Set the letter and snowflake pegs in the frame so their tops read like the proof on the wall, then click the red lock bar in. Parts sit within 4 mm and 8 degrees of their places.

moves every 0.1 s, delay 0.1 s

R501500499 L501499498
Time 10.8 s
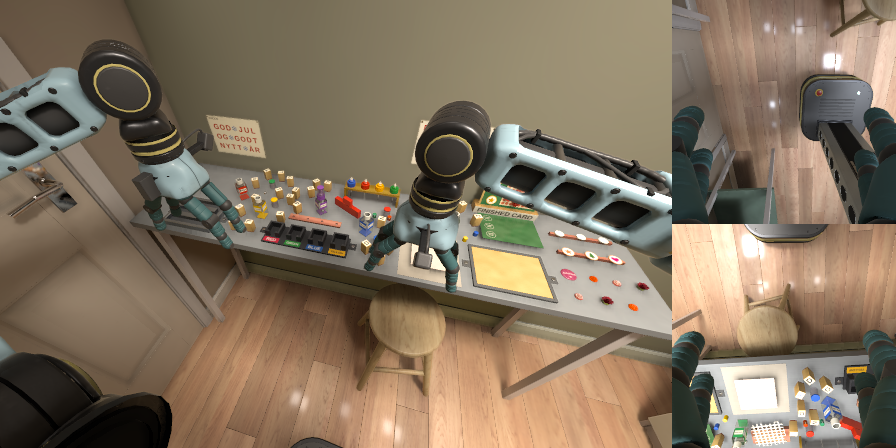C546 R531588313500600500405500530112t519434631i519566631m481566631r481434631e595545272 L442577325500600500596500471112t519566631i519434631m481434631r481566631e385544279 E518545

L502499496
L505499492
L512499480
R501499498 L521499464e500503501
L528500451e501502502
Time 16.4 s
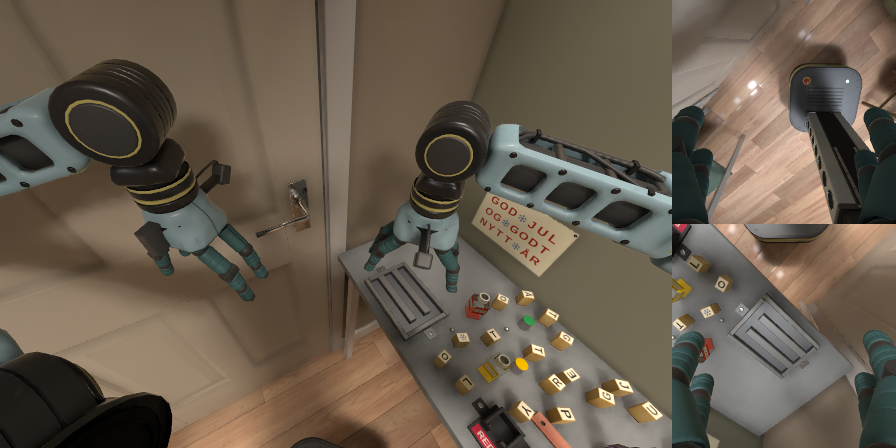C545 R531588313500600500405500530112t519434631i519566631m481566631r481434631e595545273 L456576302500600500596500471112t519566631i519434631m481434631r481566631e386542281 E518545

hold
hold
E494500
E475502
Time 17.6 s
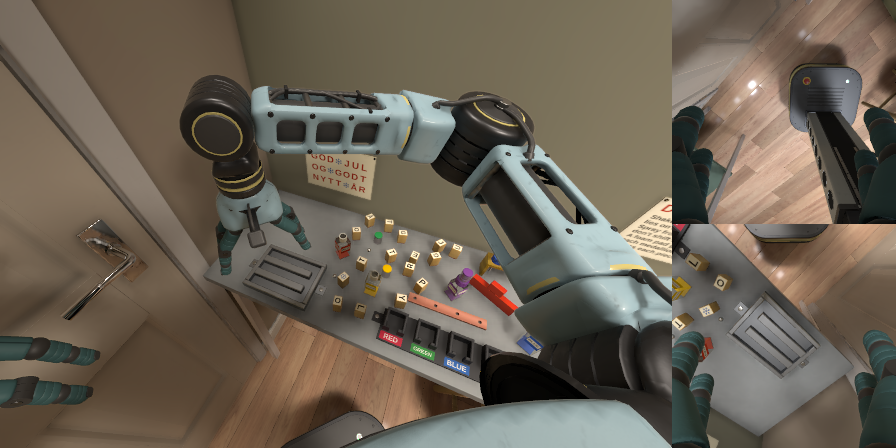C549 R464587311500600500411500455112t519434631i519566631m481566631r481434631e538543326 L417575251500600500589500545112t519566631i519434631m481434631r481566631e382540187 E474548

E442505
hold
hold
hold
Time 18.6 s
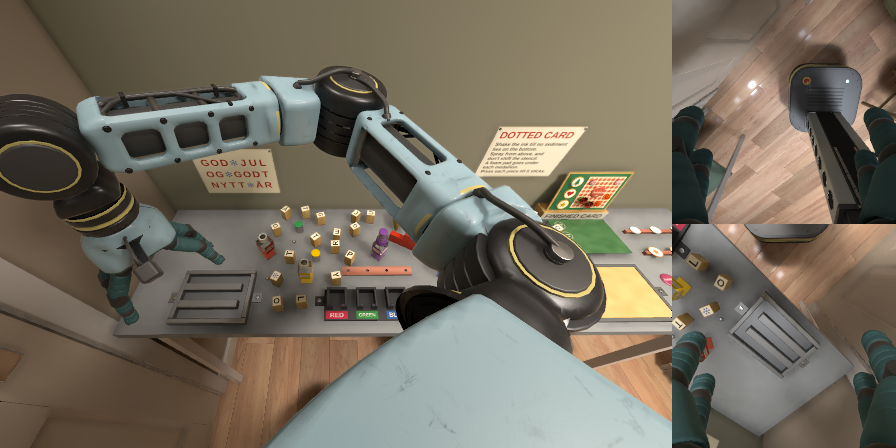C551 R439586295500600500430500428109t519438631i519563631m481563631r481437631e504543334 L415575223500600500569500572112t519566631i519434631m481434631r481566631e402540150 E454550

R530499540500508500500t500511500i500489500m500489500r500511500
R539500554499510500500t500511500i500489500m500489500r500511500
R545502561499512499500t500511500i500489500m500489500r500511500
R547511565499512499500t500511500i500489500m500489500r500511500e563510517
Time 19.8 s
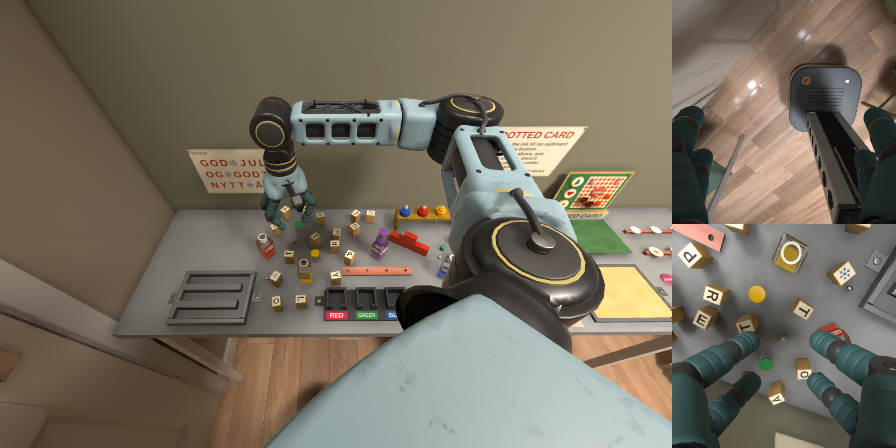C551 R476613349501600497409499458035t519475631i519526631m481526631r481474631e550555343 L415575223500600500569500572112t519566631i519434631m481434631r481566631e402540150 E454550

R542555558500511499500t500501500i500498500m500498500r500502500e516510495
R532542544501509500500t500505499i500491498m500491498r500509498e509506497
R521528529t500497501i500502501m500502501r500499501
R511514515i500502501m500502501
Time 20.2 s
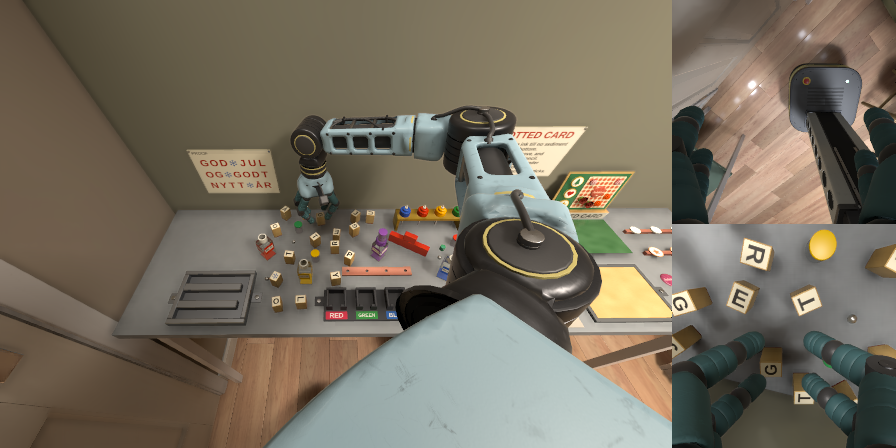C551 R488629367501600496405500469025t519479630i519521630m481521630r481479630e557559341 L415575223500600500569500572112t519566631i519434631m481434631r481566631e402540150 E454550

R505506506501501500500
hold
hold
hold
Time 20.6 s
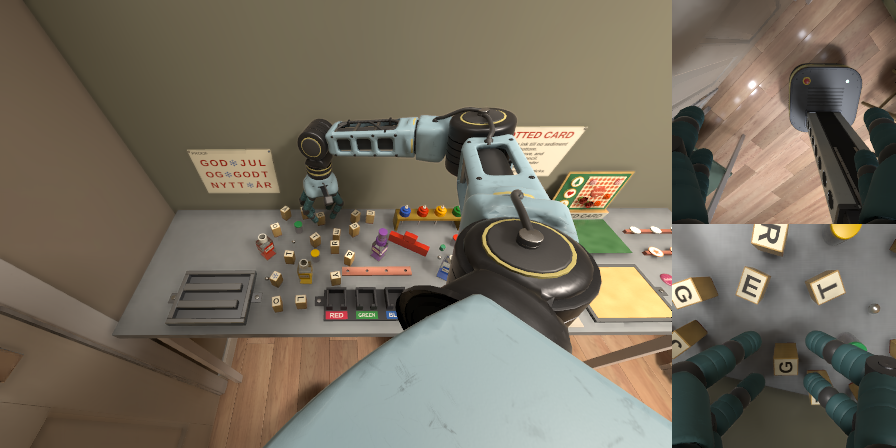C551 R490632370501600496405500470031t519476631i519524631m481524631r481477631e558559341 L415575223500600500569500572112t519566631i519434631m481434631r481566631e402540150 E454550

hold
hold
R500499498
R500498498
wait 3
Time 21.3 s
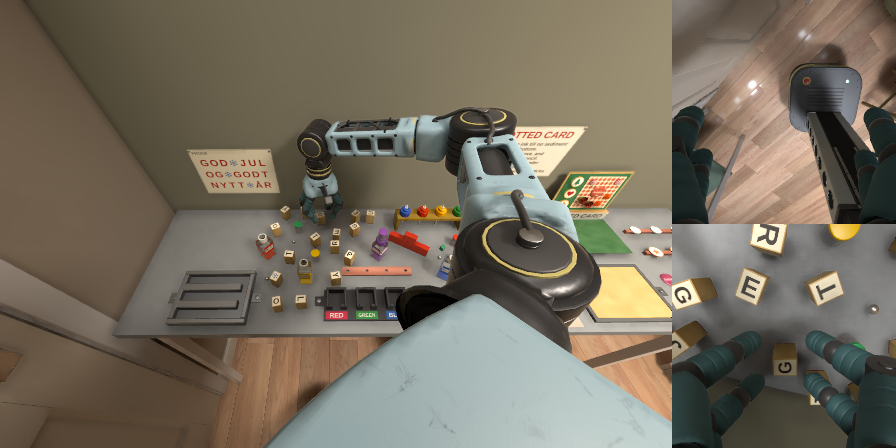C551 R490632369501600497405500470032t519476631i519524631m481524631r481477631e558559341 L415575223500600500569500572112t519566631i519434631m481434631r481566631e402540150 E454550

hold
R500502499
R500506499
R500513498
R501518499
R501518499
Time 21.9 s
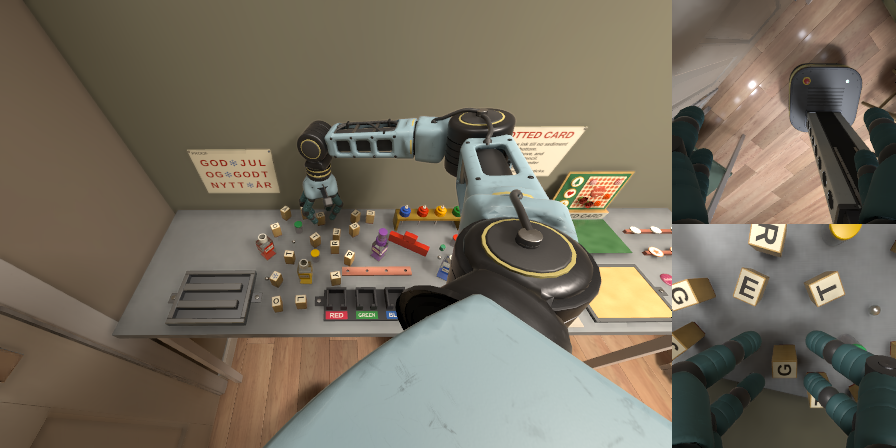C551 R490633369501600496405500470032t519476631i519524631m481524631r481477631e557560341 L415575223500600500569500572112t519566631i519434631m481434631r481566631e402540150 E454550

R501514499
R500508499
hold
hold
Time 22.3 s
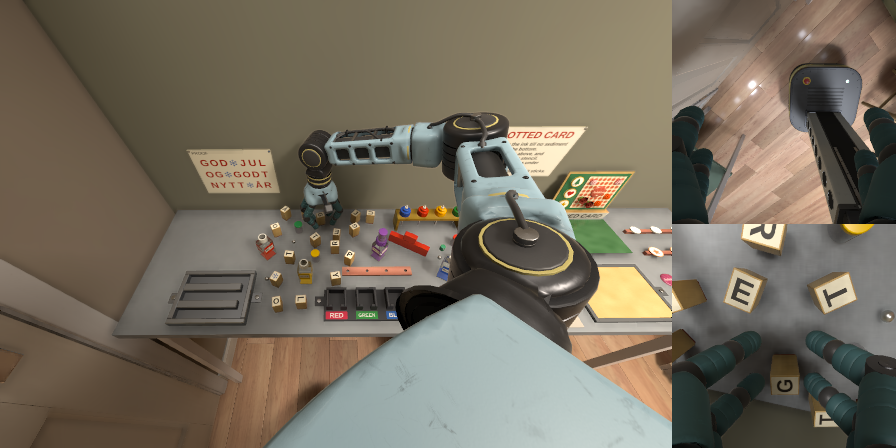C551 R490638369501600496405500470032t519476631i519524631m481524631r481477631e556561341 L415575223500600500569500572112t519566631i519434631m481434631r481566631e402540150 E454550

hold
Rt500505500i500495500m500495500r500505500
hold
Rt500505500i500495500m500495500r500505500
Rt500502500i500499500m500499500r500501500
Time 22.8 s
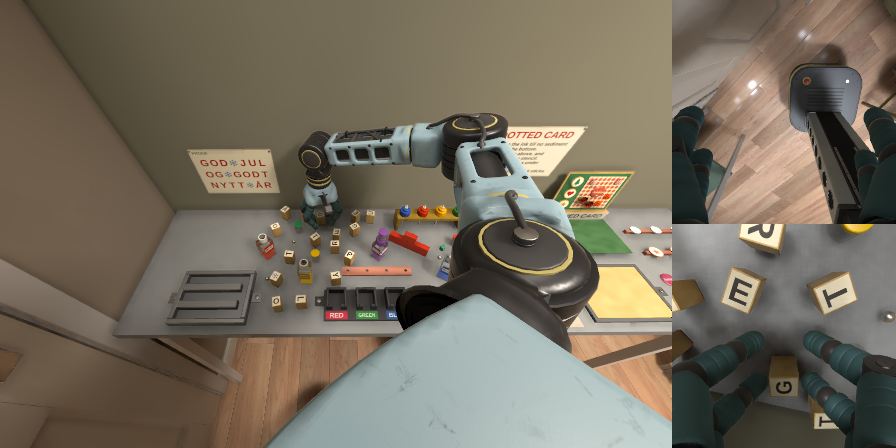C551 R490639369501600497405500470025t519479631i519521631m481521631r481479631e556561341 L415575223500600500569500572112t519566631i519434631m481434631r481566631e402540150 E454550

Rt500504498i500494498m500494498r500506498
Rt500506498i500491497m500490497r500510497
Ri500491497
Rt500504499m500491497r500509497
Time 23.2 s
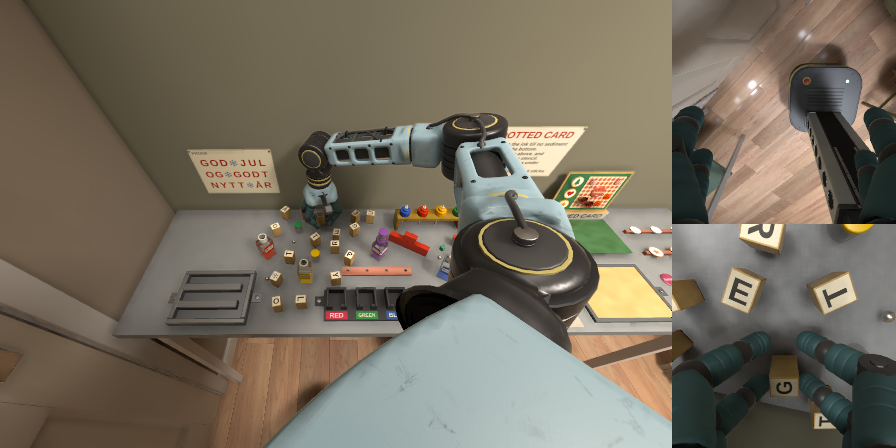C551 R490639369501600497405500470015t519484630i519515630m481518631r481482631e556561341 L415575223500600500569500572112t519566631i519434631m481434631r481566631e402540150 E454550

Rm500491497r500509497
R500495499500499500500
R497489497500498500500
R486474490501492500500t500496502i500507503m500498500r500501500
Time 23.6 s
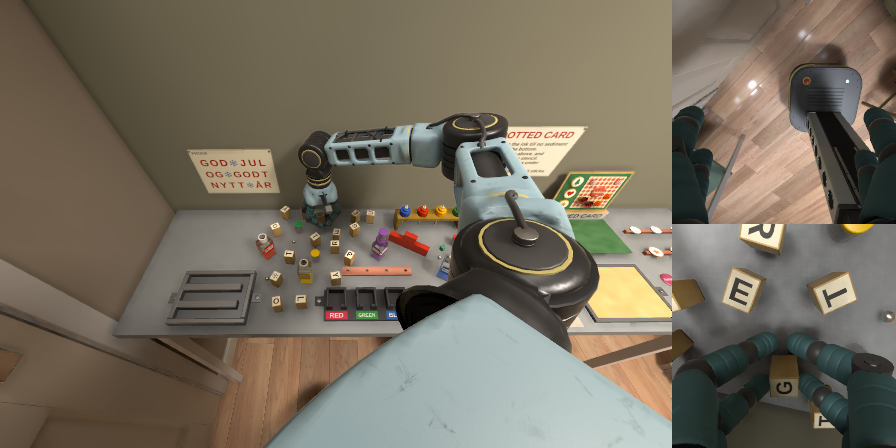C551 R490638369501600496405500470006t519488629i519510628m481518631r481482631e556561341 L415575223500600500569500572112t519566631i519434631m481434631r481566631e402540150 E454550

R473459481501486500500m500498501r500502501
R457446470501478501500
R445441463501472501500m500497500e466485508
R438447458501467501500m500496499r500504499
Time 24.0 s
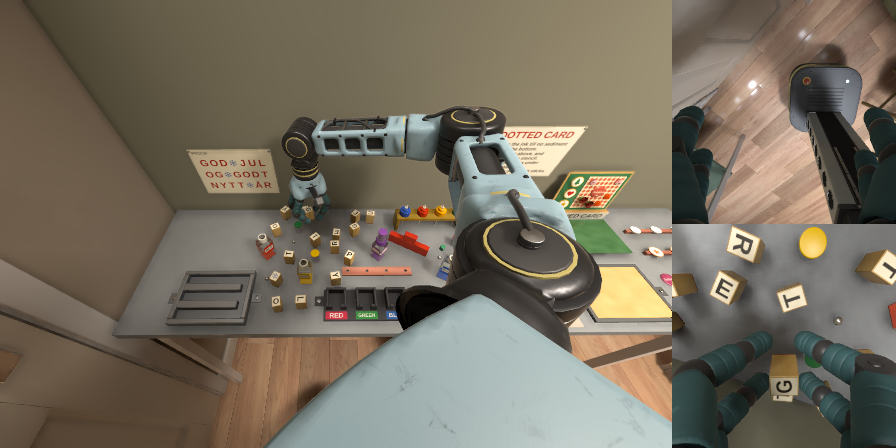C551 R481626363501600498411500455015t519484631i519516631m481519632r481481632e554559342 L415575223500600500569500572112t519566631i519434631m481434631r481566631e402540150 E454550

R435458457501465501500 L500500499
R434473457501465501500r500505499
R434486457501466501500m500495498
R433496457501466501500r500505498
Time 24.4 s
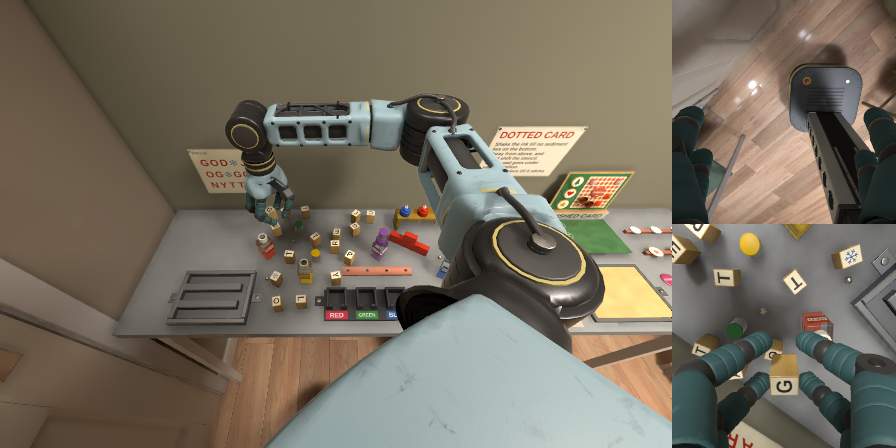C551 R460613350501600499433500425016t519484631i519516631m481518632r481482632e539555344 L415575223500600500569500572112t519566631i519434631m481434631r481566631e402540150 E454550

R433503457501466502500e435501488
R432516457500465502500m500494498r500506498e432507481
R432530458500465502500r500506498e432512474
R434544460500467502500e433519467
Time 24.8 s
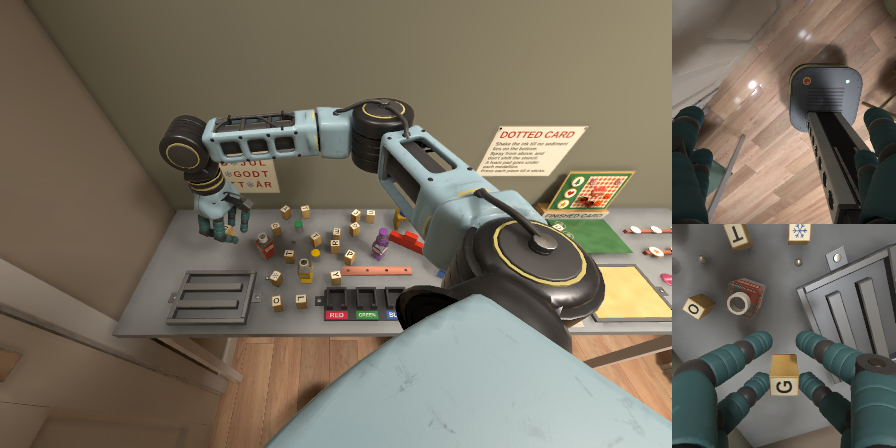C551 R439615337501600500465500406016t519484631i519516631m481518631r481482632e518556340 L415575223500600500569500572112t519566631i519434631m481434631r481566631e402540150 E454550

R439550464501470503500m500493498
R454544472501477503500r500507498
R470531482501484503500
R486517491
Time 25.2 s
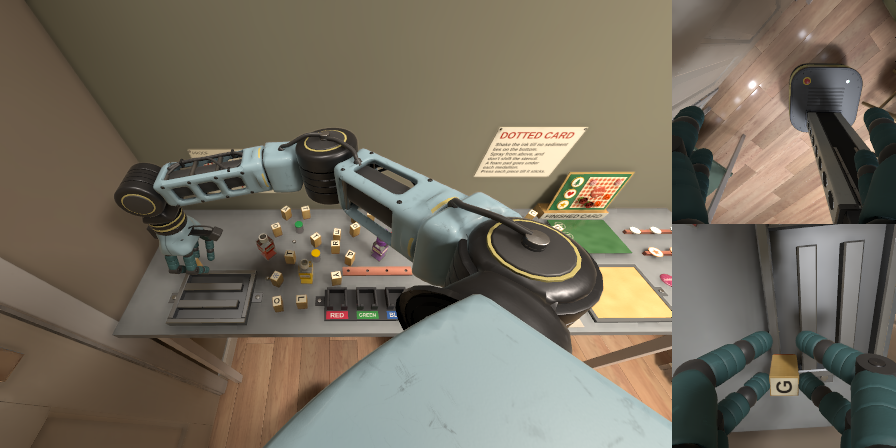C551 R421629325499600500496500400016t519484631i519516631m481518631r481482632e499562330 L415575223500600500569500572112t519566631i519434631m481434631r481566631e403540150 E454550

Rm500492498r500507497
R500503500r500508497
hold
hold
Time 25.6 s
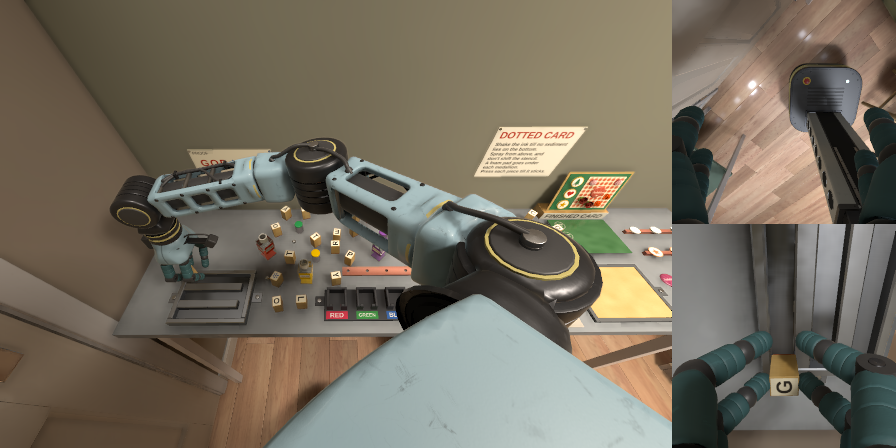C551 R418632324498600500501500400016t519484631i519516631m481518632r481482631e495564326 L415575223500600500569500572112t519566631i519434631m481434631r481566631e402540150 E454550

Rm500491497r500508497
hold
Rr500509497
R503499501m500490497
hold
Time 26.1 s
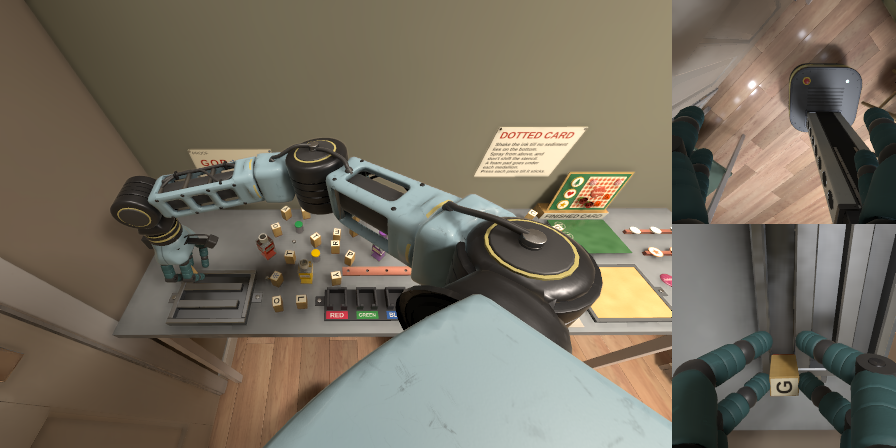C551 R418632324498600500501500400016t519484631i519516631m481518632r481482631e495564326 L415575223500600500569500572112t519566631i519434631m481434631r481566631e402540150 E454550

R503499501
Rr500510497
Rm500490496
hold
Rm500489496
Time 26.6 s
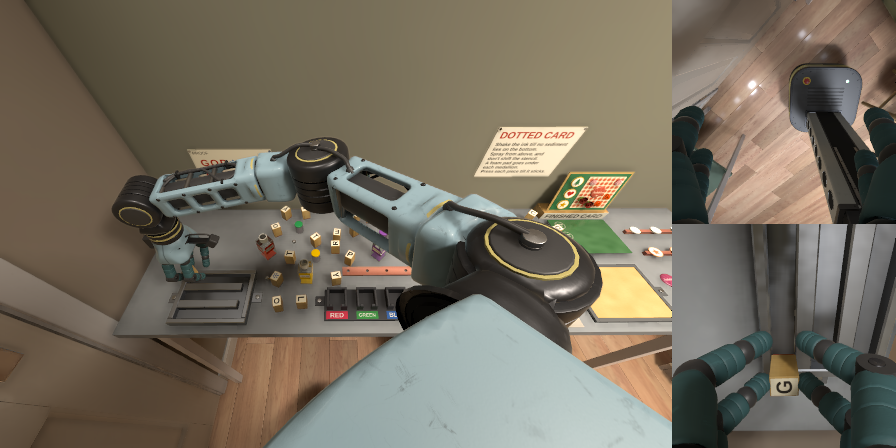C551 R418632324498600500501500400016t519484631i519516631m481518632r481482631e496564327 L415575223500600500569500572112t519566631i519434631m481434631r481566631e402540150 E454550

Rr500511497
R502500500
R502501501500500501500
R502503501500500502500m500489496
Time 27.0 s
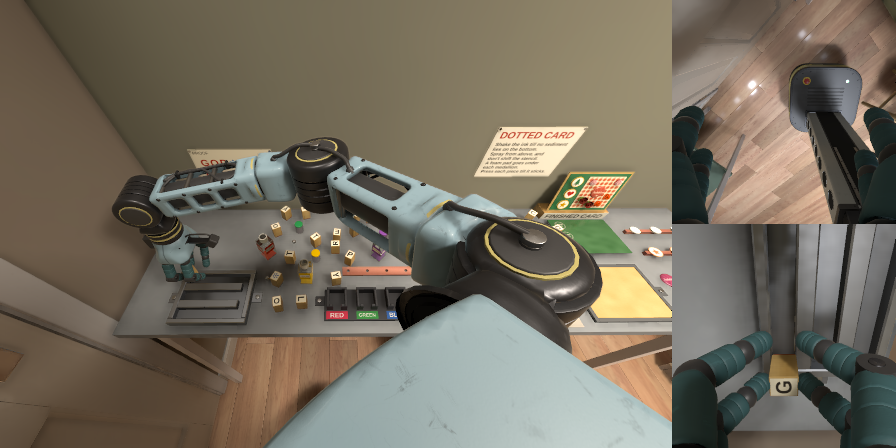C551 R418632324498600500501500400016t519484631i519516631m481517631r481482631e496564327 L415575223500600500569500572112t519566631i519434631m481434631r481566631e403540150 E454550

R502507501r500512496
R501510500
R501513500m500488496
R499512500500500501500
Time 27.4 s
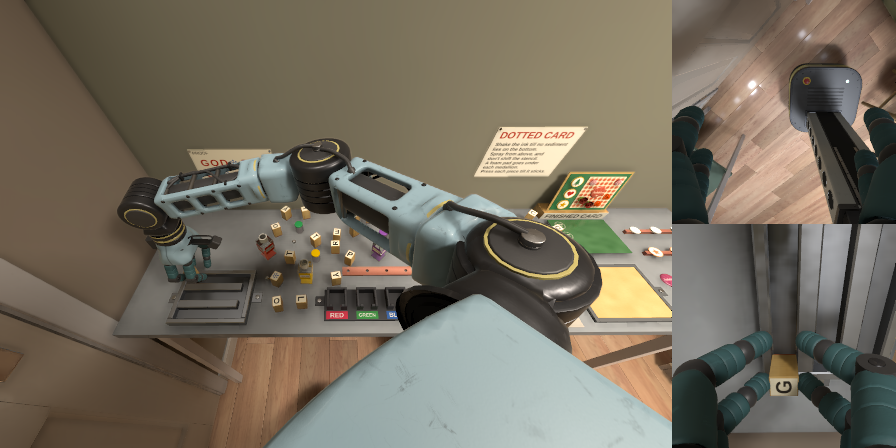C551 R418634325496600500501500400016t519484631i519516631m481517631r481482632e496565327 L415575223500600500569500572112t519566631i519434631m481434631r481566631e402540150 E454550

R497509500r500513496
R496505500
R497502500
R498501500r500513495
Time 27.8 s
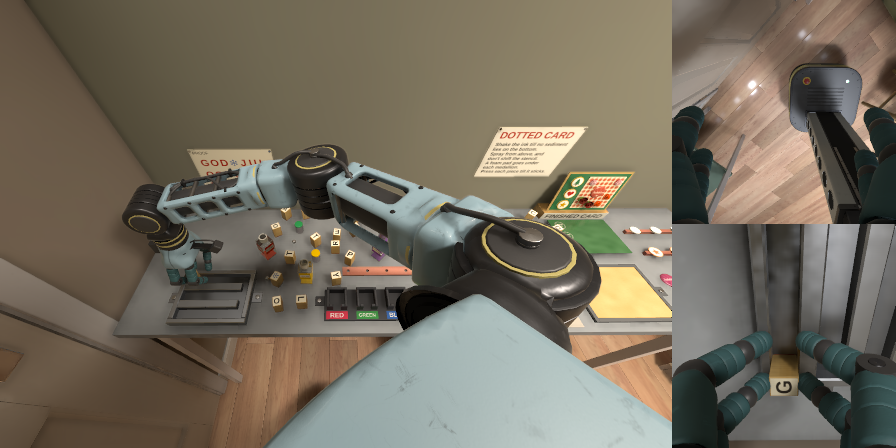C551 R417637325496600500501500400016t519484631i519516631m481517631r481482632e495567326 L415575223500600500569500572112t519566631i519434631m481434631r481566631e403540150 E454550

Rm500487496
Rr500514495
hold
hold
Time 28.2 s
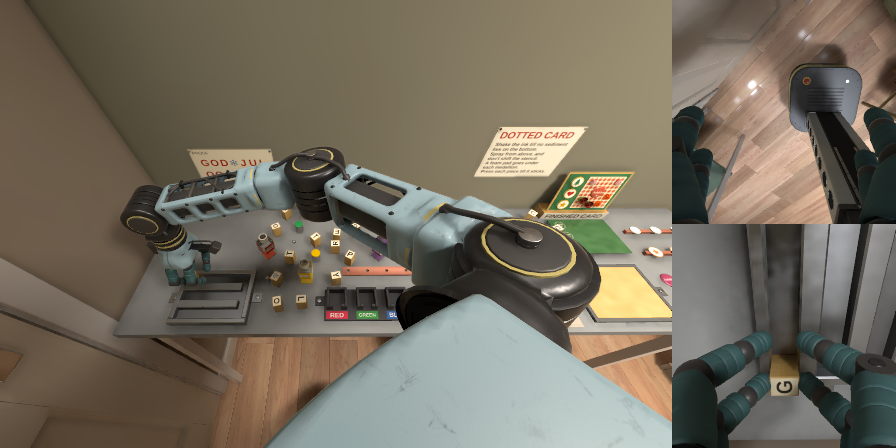C551 R417638325496600500501500400016t519484631i519516631m481518631r481483631e494567325 L415575223500600500569500572112t519566631i519434631m481434631r481566631e403540150 E454550

Rt500492500i500508500m500495496r500505496
Rm500496496r500504496
Rm500497496r500503496
Rm500498498r500502498
Ri500501500m500499499r500501499
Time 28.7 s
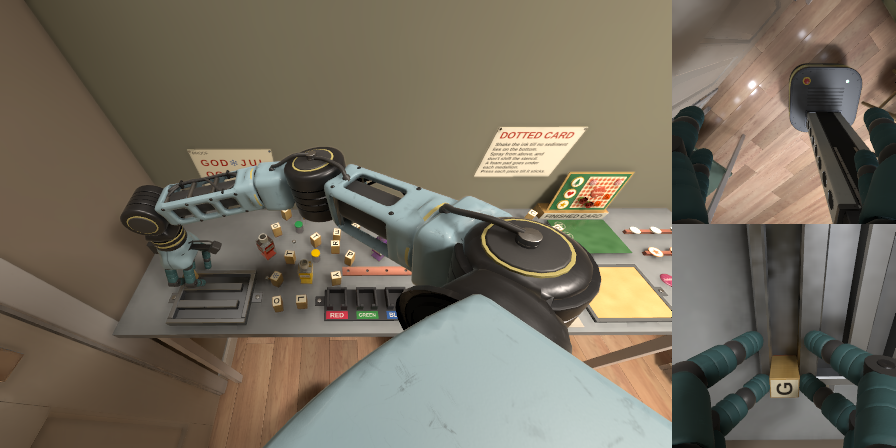C551 R417638325495600500501500400030t519477631i519523631m481518629r481482629e494567325 L415575223500600500569500572112t519566631i519434631m481434631r481566631e403540150 E454550

Rm500499500r500500499
Rm500501500r500499500
Rm500501501r500498501
R501498500m500502501r500498501
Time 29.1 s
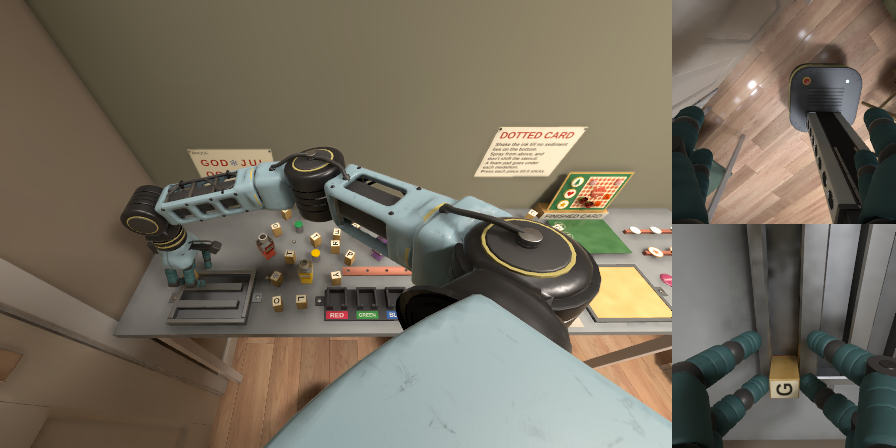C551 R417638325495600500501500400032t519476631i519524631m481519629r481481629e494567325 L415575223500600500569500572112t519566631i519434631m481434631r481566631e402540150 E454550

Rm500503501r500496501
Rm500503501r500497501
R502498500m500503501r500497501
R503496499500501500500r500498501
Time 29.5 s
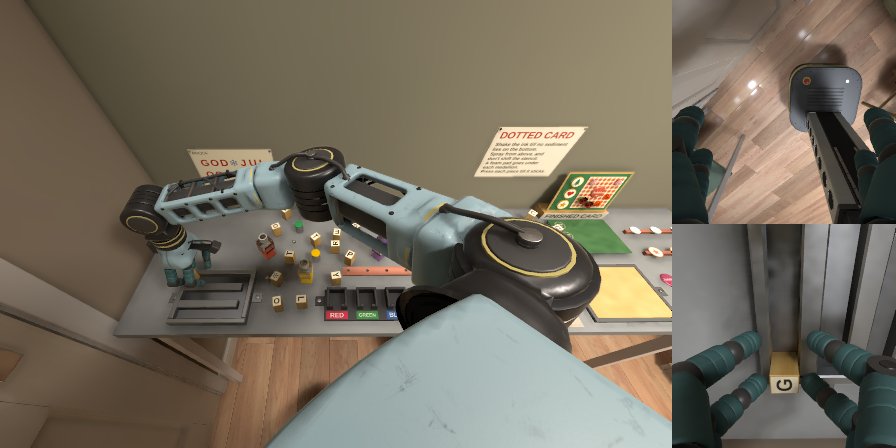C551 R416637325495600500501500400032t519476631i519524631m481522630r481478630e494567325 L415575223500600500569500572112t519566631i519434631m481434631r481566631e402540150 E454550

R504493499500503500500
R509489495499512498500
R517484490499527495500
R526483485498542493500e512492511
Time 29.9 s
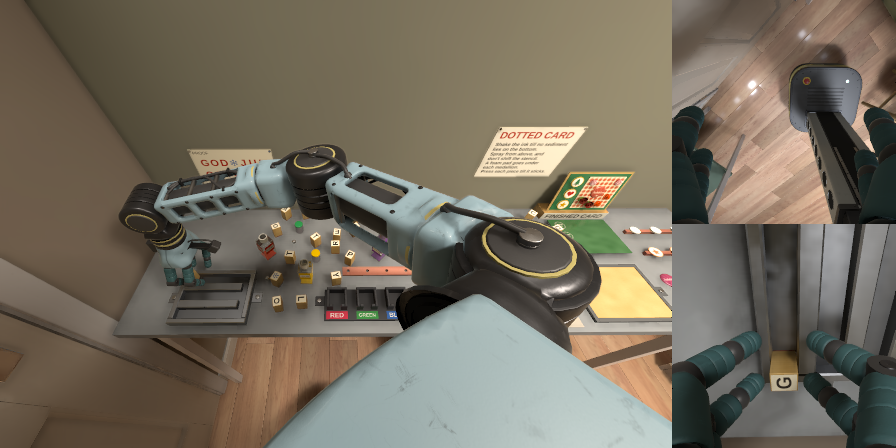C551 R417636324496600500497500400032t519476631i519524631m481523631r481476631e495567326 L415575223500600500569500572112t519566631i519434631m481434631r481566631e403540150 E454550

R534487481497555491500e515495513
R537492480495563490500e520498514
R539496480492567490500
R538498481490568492500
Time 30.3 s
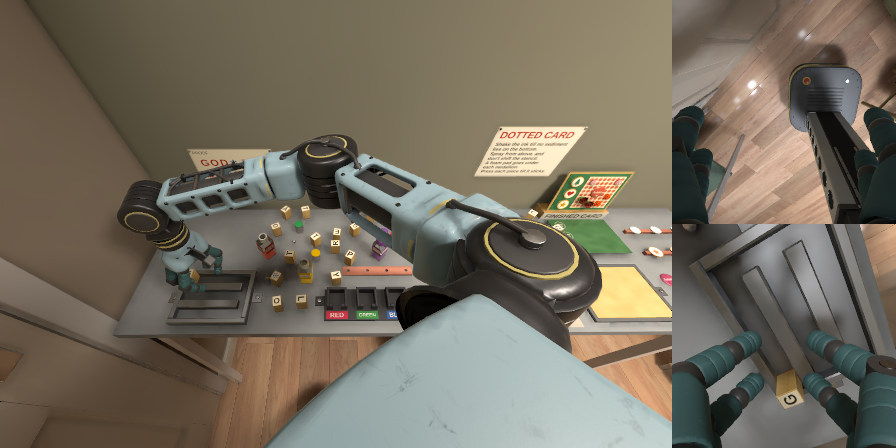C551 R426631319503600498448500414032t519476631i519524631m481523631r481476631e500565330 L415575223500600500569500572112t519566631i519434631m481434631r481566631e402540150 E454550

R537498482489568493500
R537498484488568495500e544509519
R537498486487569497500e552508519
R538498488487569499500e560506518
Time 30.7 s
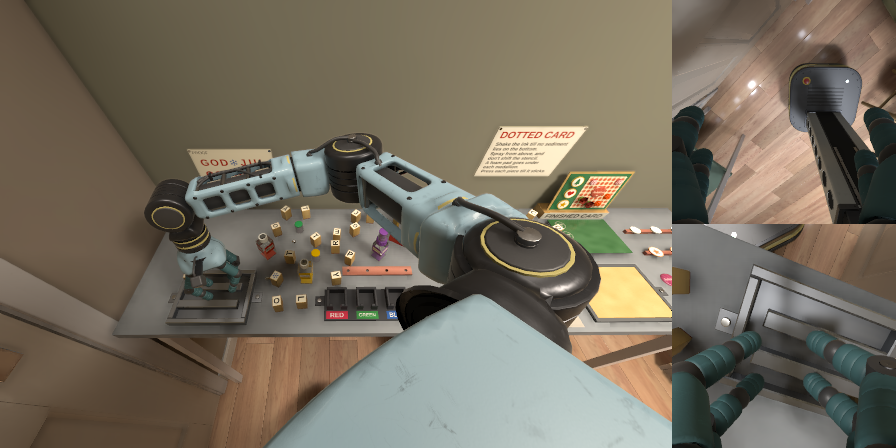C551 R437631313504599484404499472032t519476631i519524631m481523631r481476631e510567336 L415575223500600500569500572112t519566631i519434631m481434631r481566631e402540150 E454550

R539498490487569502500
R540498491488568504500
R541498492489568506500
R541498492490566508500
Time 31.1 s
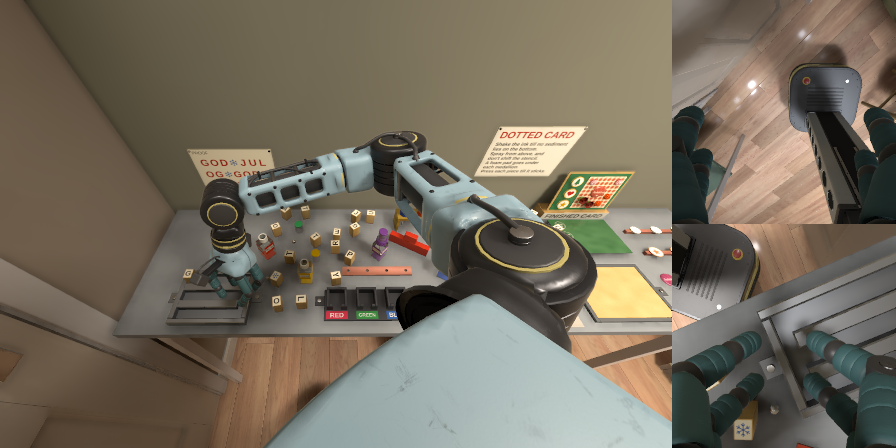C551 R449630310486596475411499545032t519476631i519524631m481524631r481476631e531569341 L415575223500600500569500572112t519566631i519434631m481434631r481566631e402540150 E454550

R540498492492564509500
R534498493494553508500
R524498494496538506500
R514499496497522503500
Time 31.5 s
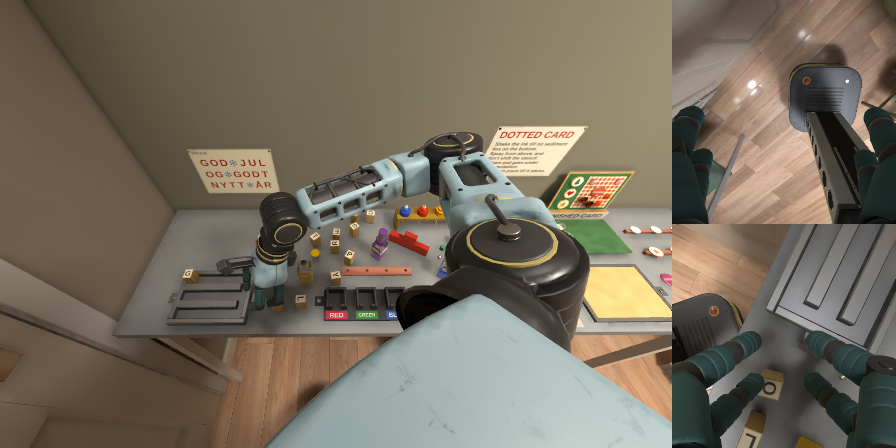C551 R460630308462591485461499592032t519476631i519524631m481524631r481476631e553569340 L415575223500600500569500572112t519566631i519434631m481434631r481566631e402540150 E454550

R506499498499511501500
hold
hold
R501500500500500500500
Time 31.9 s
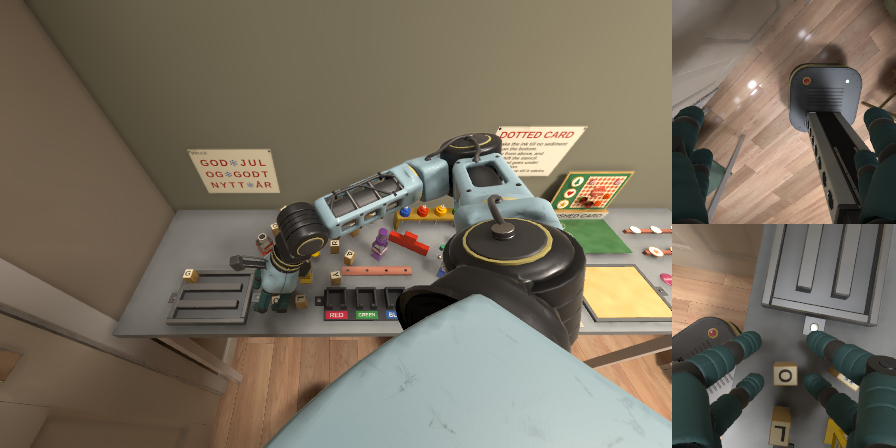C551 R463630307457590491480500598032t519476631i519524631m481524631r481476631e558569339 L414575223500600500569500572112t519566631i519434631m481434631r481566631e402540150 E454550

hold
hold
R501503500
R501506499
R501513499
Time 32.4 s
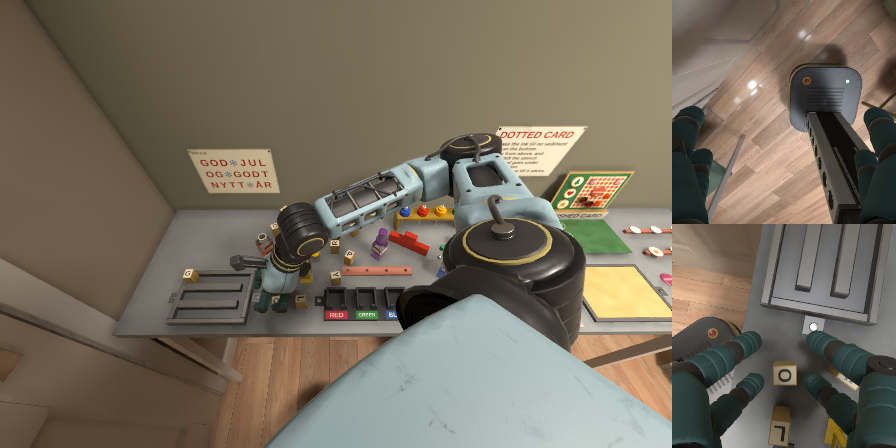C551 R463630308457590491480500598032t519476631i519524631m481524631r481476631e558569339 L415575223500600500569500572112t519566631i519434631m481434631r481566631e402540150 E454550

R500518499e497504500
R500518500
R500514500
R501508500
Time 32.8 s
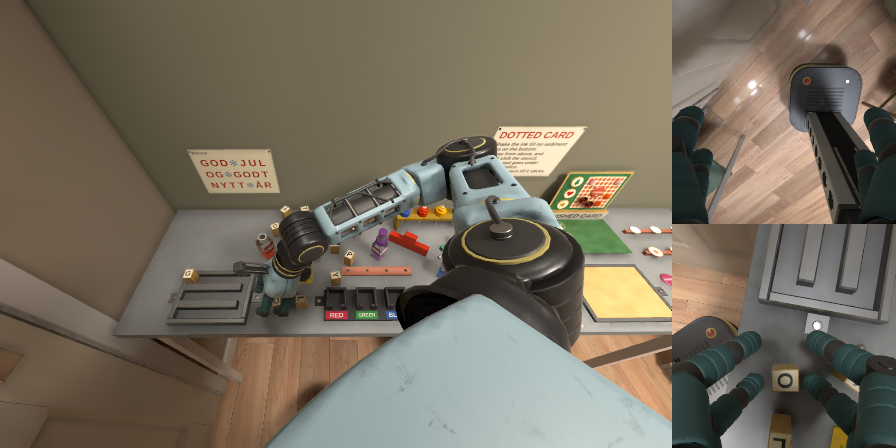C551 R463635308457590491480500598032t519476631i519524631m481524631r481476631e557570339 L415575223500600500569500572112t519566631i519434631m481434631r481566631e402540150 E454550

hold
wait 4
R500500499
hold
hold
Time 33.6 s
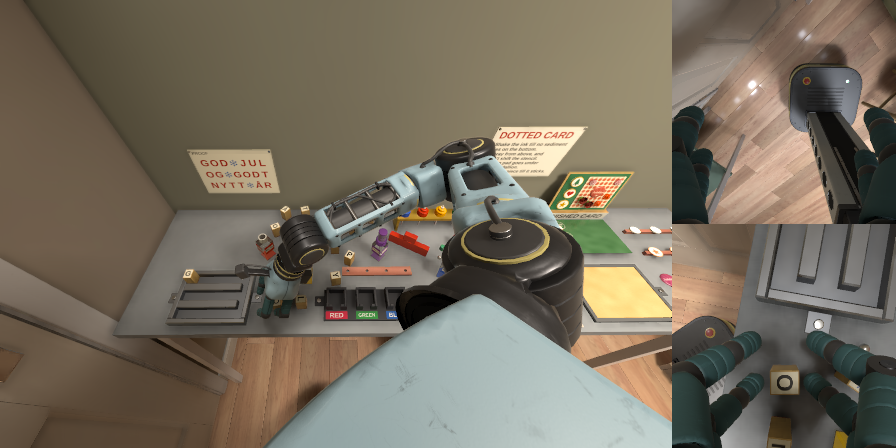C551 R463637308457590491480500598032t519476631i519524631m481524631r481476631e557571339 L415575223500600500569500572112t519566631i519434631m481434631r481566631e402540150 E454550

hold
Rt500505500i500495500m500495500r500505500
hold
Rt500505500
Rt500504500i500495500m500496500r500504500
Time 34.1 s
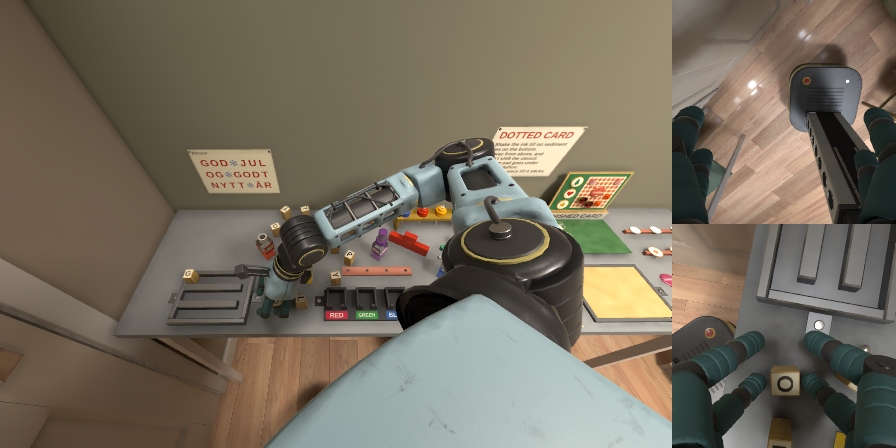C551 R463637307457590491480500598025t519480631i519521631m481521631r481479631e557571339 L415575223500600500569500572112t519566631i519434631m481434631r481566631e402540150 E454550

Rt500502499i500497499m500497499r500503499
Rt500504499i500493498m500492498r500508498
Rt500504498i500492497m500491497r500509497
Rt500505499i500492498m500490497r500510497
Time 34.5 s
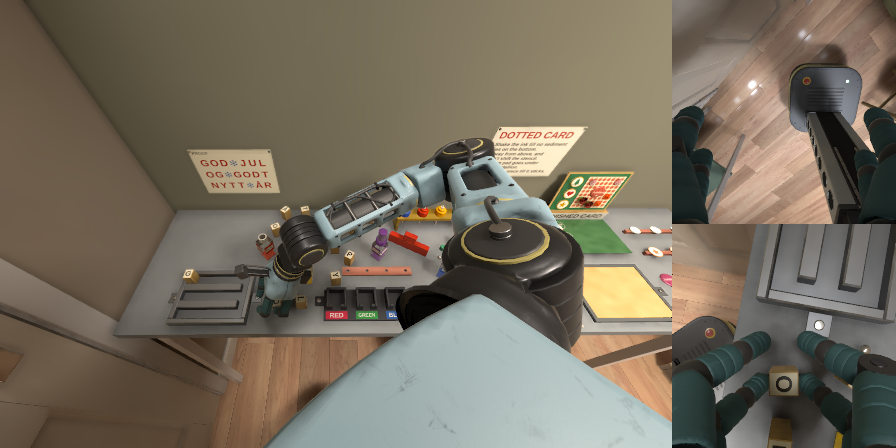C551 R463637307457590491480500598017t519484630i519516630m481518631r481481631e557571339 L415575223500600500569500572112t519566631i519434631m481434631r481566631e402540150 E454550

hold
Ri500498499
R500499500
R498494500t500496502i500507503m500498501r500502501
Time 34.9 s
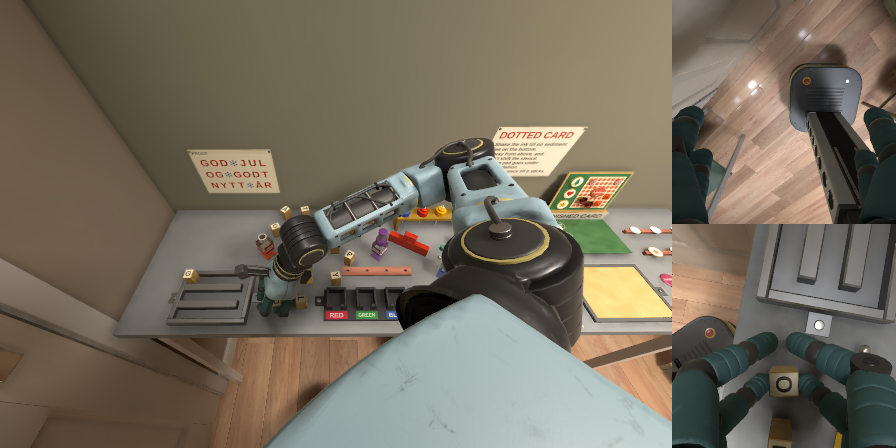C551 R463637307457590491480500598005t519488629i519509628m481518631r481482631e557571339 L415575223500600500569500572112t519566631i519434631m481434631r481566631e402540150 E454550

R494488502500501501500
R479476507500503501500r500503500
R462468513500504502500m500497499r500504499
R444469519500506502500t500499500m500496498r500505499
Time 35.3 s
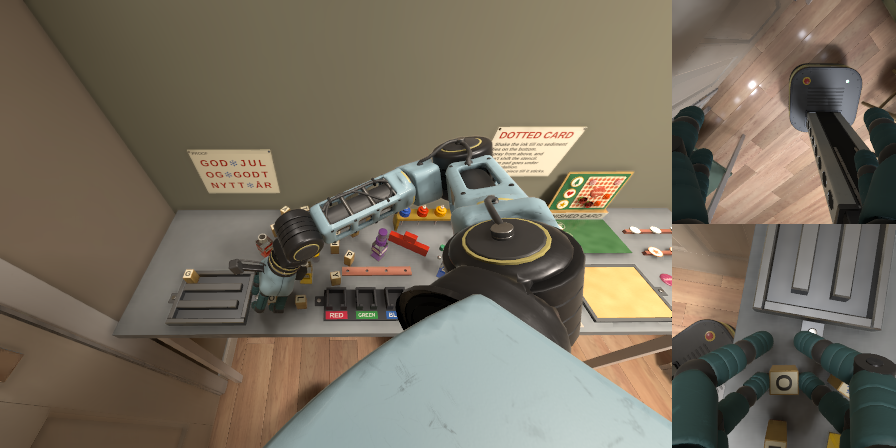C551 R459633309457590492481500598015t519485631i519515631m481518632r481481632e555571339 L414575223500600500569500572112t519566631i519434631m481434631r481566631e402540150 E454550

R432477524500508502500e443503506
R425487526500509503500m500495498r500505499e437504502
R422494527500509503500r500506498
R425501526500509504500m500494498
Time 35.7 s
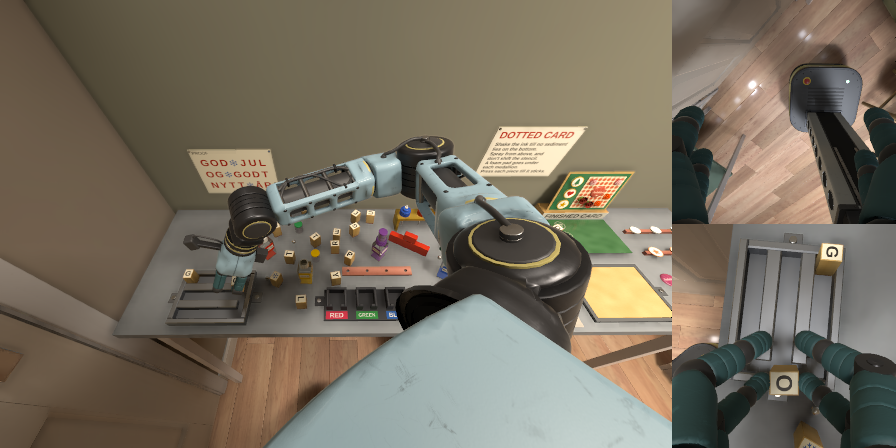C551 R439626316455589495489500599016t519484631i519516631m481518632r481482632e539571341 L415575223500600500569500572112t519566631i519434631m481434631r481566631e402540150 E454550

R431507524500508504500
R448511518500506503500r500507498
R466512512501504502500m500493498
R484509506
